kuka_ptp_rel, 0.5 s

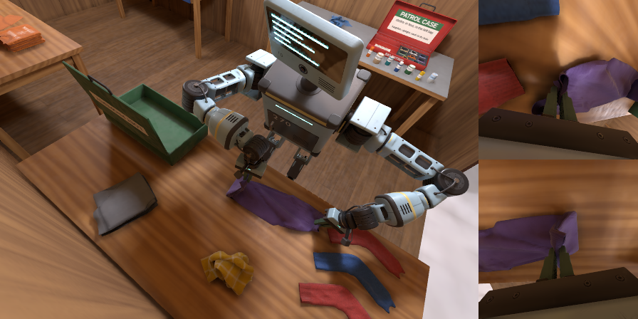R joints 124 18 -95 107 95 -86 78, 424 -21 137, 0 -1 -100, 18 -98 1, 7. L joints 100 89 -96 127 -82 52 40, 353 323 32, 8 -46 -88, 16 -87 47, 7. Torso joints 402. Base. Camera 890 158 941, -53 -26 -81, -58 81 11

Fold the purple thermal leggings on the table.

R: PTP_REL {A1 -0.40, A2 -6.85, A3 -0.82, A4 -4.29, A5 -0.59, A6 -1.58, A7 2.90}
R: GRIP(7.4)
L: PTP_REL {A1 0.01, A2 0.02, A3 0.00, A4 0.05, A5 -0.03, A6 0.00, A7 0.04}
L: GRIP(6.3)
